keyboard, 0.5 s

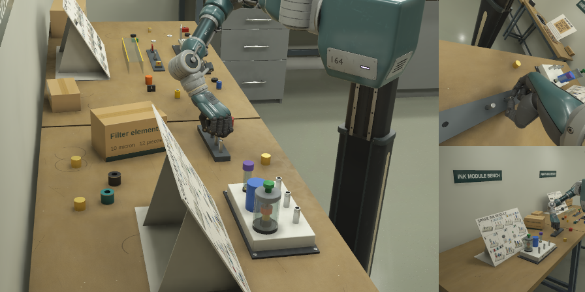R 24 764 1663, -1 100 0, 85 1 -52, 0, tips 18 35 106, 19 55 107, 6 44 73, -10 40 65, -21 39 59. Base. Camera 803, 2 43 90, 100 -5 0

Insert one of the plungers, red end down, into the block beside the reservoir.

> d1 r25 s2 thumb 0 3 -1 index 0 -2 0 middle 0 0 -4 ring 0 0 -4 little 0 1 -4
